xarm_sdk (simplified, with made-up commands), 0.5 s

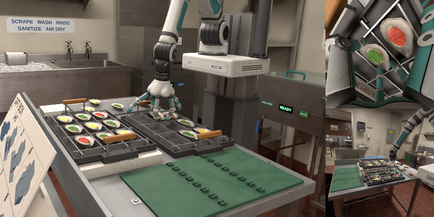R 486 139 28, 1 -10 -99, 23 97 -10, 64, tips 0 -59 147, 111 -36 129, 19 27 148, -17 23 148, -111 -36 130. Base. Camera 1187 1079 377, -59 -77 -26, -80 60 3
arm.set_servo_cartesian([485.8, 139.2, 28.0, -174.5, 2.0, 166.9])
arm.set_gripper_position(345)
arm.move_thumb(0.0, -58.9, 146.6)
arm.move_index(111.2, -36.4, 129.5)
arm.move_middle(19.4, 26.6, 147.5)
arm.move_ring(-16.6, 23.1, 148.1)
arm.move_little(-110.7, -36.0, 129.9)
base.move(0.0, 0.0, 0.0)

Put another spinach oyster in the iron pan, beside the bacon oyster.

arm.set_servo_cartesian([485.4, 138.8, 26.9, -174.5, 2.0, 166.9])
arm.set_gripper_position(430)
arm.move_thumb(0.0, -74.0, 145.7)
arm.move_index(111.5, -36.6, 129.1)
arm.move_middle(22.4, 30.6, 147.5)
arm.move_ring(-19.6, 27.1, 148.1)
arm.move_little(-111.5, -36.3, 129.1)
base.move(0.0, 0.1, 0.0)
